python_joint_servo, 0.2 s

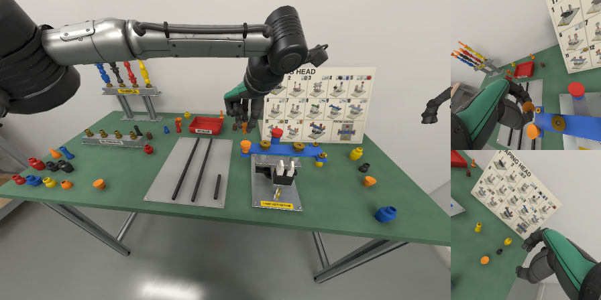R joints 145 81 -117 91 97 -72 -1, 527 -457 216, -1 0 -100, 99 17 -2, 40, tips 15 19 124, 23 74 126, 7 75 125, -10 41 66, -21 39 60. L joints 125 16 -98 94 78 -98 104, 527 2 189, -1 0 -100, -86 -51 0, 15, tips 15 -31 124, 23 -61 125, 6 -60 125, -10 -42 56, -22 -42 51. Torso joints 206. Base. Head 7 31. Camera 164 11 409, 75 10 -65, 12 -99 -2
right.servo_j([2.536, 1.419, -2.041, 1.580, 1.694, -1.255, -0.015])
right.gripper.move(0.040)
right.move_thumb(0.015, 0.019, 0.124)
right.move_index(0.023, 0.074, 0.126)
right.move_middle(0.007, 0.075, 0.125)
right.move_ring(-0.010, 0.041, 0.066)
right.move_little(-0.021, 0.039, 0.060)
left.servo_j([2.179, 0.274, -1.712, 1.633, 1.370, -1.713, 1.820])
left.gripper.move(0.015)
left.move_thumb(0.015, -0.031, 0.124)
left.move_index(0.023, -0.061, 0.125)
left.move_middle(0.006, -0.060, 0.125)
left.move_ring(-0.010, -0.042, 0.056)
left.move_little(-0.022, -0.042, 0.051)
torso.move(0.206)
base.move(0.000, 0.000, 0.000)
head.move(0.121, 0.540)

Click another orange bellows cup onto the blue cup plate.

left.servo_j([2.178, 0.276, -1.711, 1.636, 1.368, -1.712, 1.823])
left.gripper.move(0.000)
left.move_thumb(0.016, -0.037, 0.123)
left.move_index(0.023, -0.057, 0.124)
left.move_middle(0.006, -0.058, 0.125)
left.move_ring(-0.010, -0.042, 0.057)
left.move_little(-0.021, -0.041, 0.051)
